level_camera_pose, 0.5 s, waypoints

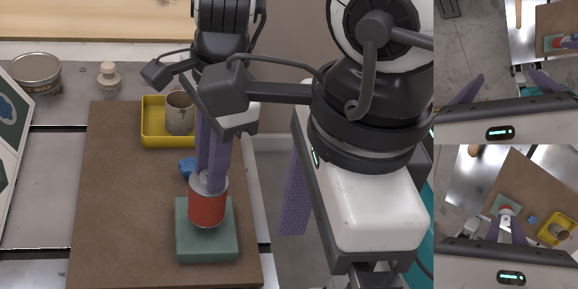R 28 541 527, 0 100 0, -43 0 90, 27. L 100 381 245, 0 100 0, -9 0 100, 128. Base. Camera 685, 5 68 73, 100 -7 0
R507635382500600500457500590027 L525595311500600500491500600128 B500500500

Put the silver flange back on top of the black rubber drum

R507636382499600500457499590043
